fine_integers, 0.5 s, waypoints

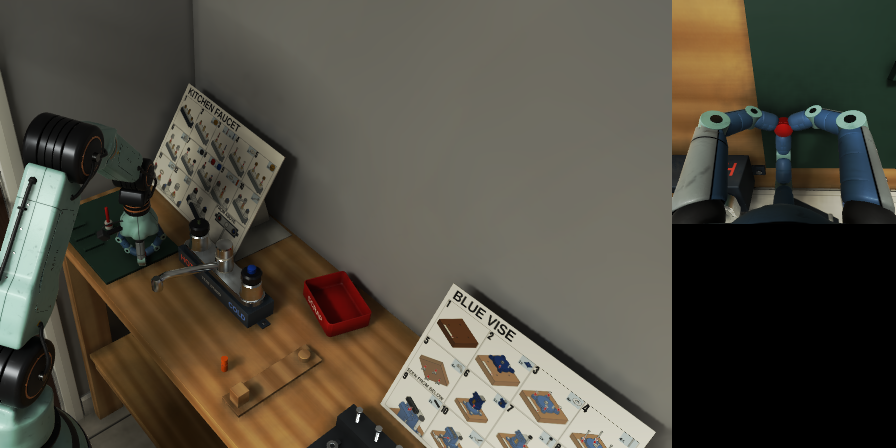R 382 274 9, 0 0 -100, 52 85 0, 13, tips 0 -15 132, 13 6 131, -12 6 131. Base. Camera -189 -810 1125, 59 50 -63, 71 -70 11
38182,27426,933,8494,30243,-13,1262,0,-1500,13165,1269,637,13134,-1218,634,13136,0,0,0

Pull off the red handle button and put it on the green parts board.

38184,27430,960,8493,30242,-9,2414,0,-2325,13220,1970,1068,13162,-1921,1058,13171,-20,15,0
